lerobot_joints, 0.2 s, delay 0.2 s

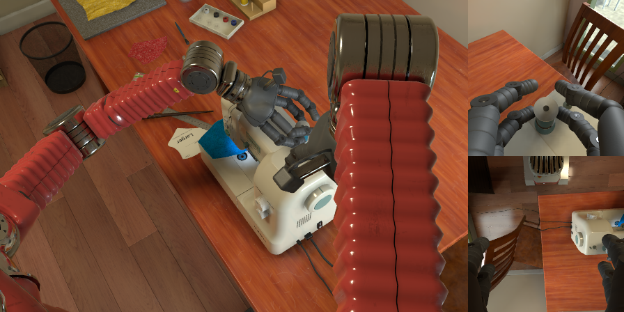R joints 143 7 -113 66 141 -99 -37, 472 -12 590, 0 0 -100, 0 100 0, 126, tips 18 -74 147, 18 74 147, -18 74 147, -18 -74 147. L joints 46 48 -24 105 -106 68 -99, 620 235 353, 60 -56 -57, -68 -73 0, 18, tips 18 17 147, 18 -17 147, -18 -19 147, -18 19 147. Torso joints 465. Camera 255 -187 1098, 24 49 -84, 86 -51 -6
{"right_j1.pos": 143.3, "right_j2.pos": 6.7, "right_j3.pos": -113.1, "right_j4.pos": 66.2, "right_j5.pos": 141.4, "right_j6.pos": -99.2, "right_j7.pos": -36.9, "right_grip.pos": 100, "right_thumb_x.pos": 18.4, "right_thumb_y.pos": -73.8, "right_thumb_z.pos": 146.7, "right_index_x.pos": 18.4, "right_index_y.pos": 73.6, "right_index_z.pos": 146.7, "right_middle_x.pos": -18.4, "right_middle_y.pos": 73.6, "right_middle_z.pos": 146.7, "right_ring_x.pos": -18.4, "right_ring_y.pos": -73.6, "right_ring_z.pos": 146.7, "left_j1.pos": 46.5, "left_j2.pos": 47.6, "left_j3.pos": -23.8, "left_j4.pos": 105.2, "left_j5.pos": -106.1, "left_j6.pos": 67.8, "left_j7.pos": -99.3, "left_grip.pos": 15, "left_thumb_x.pos": 18.4, "left_thumb_y.pos": 17.3, "left_thumb_z.pos": 146.6, "left_index_x.pos": 18.4, "left_index_y.pos": -17.1, "left_index_z.pos": 146.8, "left_middle_x.pos": -18.4, "left_middle_y.pos": -18.8, "left_middle_z.pos": 146.9, "left_ring_x.pos": -18.4, "left_ring_y.pos": 19.0, "left_ring_z.pos": 146.8, "t1.pos": 465.5}

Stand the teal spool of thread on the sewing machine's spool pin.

{"right_j1.pos": 143.3, "right_j2.pos": 6.7, "right_j3.pos": -113.1, "right_j4.pos": 66.2, "right_j5.pos": 141.4, "right_j6.pos": -99.2, "right_j7.pos": -36.9, "right_grip.pos": 100, "right_thumb_x.pos": 18.4, "right_thumb_y.pos": -73.8, "right_thumb_z.pos": 146.7, "right_index_x.pos": 18.4, "right_index_y.pos": 73.6, "right_index_z.pos": 146.7, "right_middle_x.pos": -18.4, "right_middle_y.pos": 73.6, "right_middle_z.pos": 146.7, "right_ring_x.pos": -18.4, "right_ring_y.pos": -73.6, "right_ring_z.pos": 146.7, "left_j1.pos": 43.3, "left_j2.pos": 47.8, "left_j3.pos": -24.0, "left_j4.pos": 105.2, "left_j5.pos": -106.9, "left_j6.pos": 64.9, "left_j7.pos": -100.6, "left_grip.pos": 21, "left_thumb_x.pos": 18.4, "left_thumb_y.pos": 22.8, "left_thumb_z.pos": 146.6, "left_index_x.pos": 18.4, "left_index_y.pos": -23.2, "left_index_z.pos": 146.8, "left_middle_x.pos": -18.4, "left_middle_y.pos": -2.8, "left_middle_z.pos": 138.4, "left_ring_x.pos": -18.4, "left_ring_y.pos": 1.9, "left_ring_z.pos": 138.4, "t1.pos": 465.5}
